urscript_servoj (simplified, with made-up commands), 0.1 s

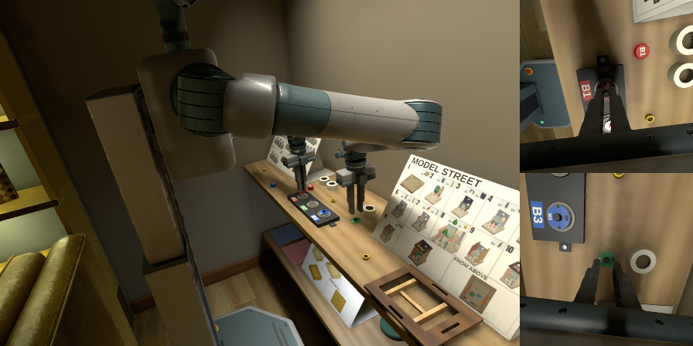R joints 75 13 -110 91 74 -68 -6, 543 -1 50, -1 0 -100, 100 0 -1, 24. L joints 53 50 -86 121 -123 81 -12, 440 243 60, 0 0 -100, 99 10 0, 10. Torso joints 831. Base. Camera 21 -786 652, 21 89 -41, 95 -29 -14
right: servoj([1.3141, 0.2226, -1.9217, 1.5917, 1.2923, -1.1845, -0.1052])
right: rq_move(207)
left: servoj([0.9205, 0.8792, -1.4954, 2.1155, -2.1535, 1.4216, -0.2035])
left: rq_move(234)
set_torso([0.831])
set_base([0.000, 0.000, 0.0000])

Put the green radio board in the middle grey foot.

right: servoj([1.3094, 0.2203, -1.9242, 1.5876, 1.2807, -1.1798, -0.1012])
left: servoj([0.9207, 0.8785, -1.4951, 2.1146, -2.1528, 1.4217, -0.2039])
left: rq_move(255)
set_base([0.000, 0.000, 0.0001])
